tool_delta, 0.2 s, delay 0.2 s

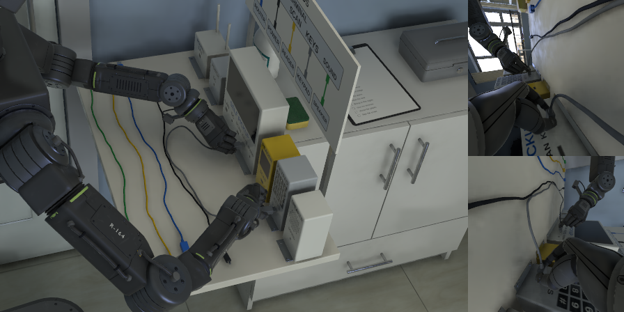R 189 1368 1162, 66 71 26, -35 -1 94, 5, tips 13 28 104, 13 53 106, 6 37 56, -9 35 50, -18 34 45. L 117 1368 1366, 72 65 26, -31 -4 95, 5, tips 13 -27 105, 13 -52 105, 6 -37 55, -8 -35 50, -18 -34 45. Base. Camera 2263, 6 72 70, 100 -9 0

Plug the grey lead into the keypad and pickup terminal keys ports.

R499502502500500500495t499509498i501490498m500500499r500501498l501500500 L499498500500500500495t499491497i501508498m499500500r500500500l500500500 B500500500
